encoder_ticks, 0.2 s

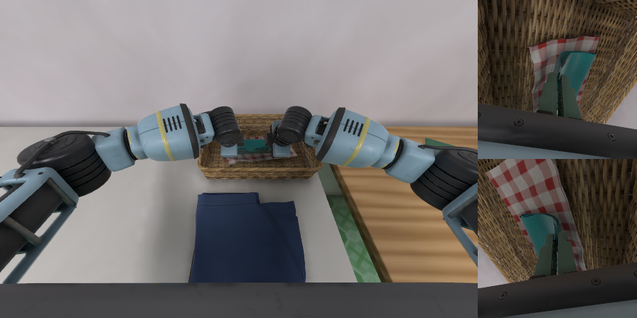R joints 99 30 -83 91 53 -71 -27, 626 -122 87, 45 9 -89, -89 0 -46, 4. L joints 103 15 -88 83 52 -74 -19, 622 21 91, 46 -7 -89, 89 0 46, 4. Torso joints 403. Base. Head 0 50. Camera 192 0 543, 64 0 -77, 0 -100 0
3180,2390,1107,3084,2654,1240,1737,4,3223,2219,1051,2992,2644,1212,1836,4,403,0,0,2048,2047,2616

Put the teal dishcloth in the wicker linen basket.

3175,2392,1105,3088,2653,1240,1739,4,3218,2220,1049,2996,2644,1210,1839,0,403,0,0,2048,2047,2617
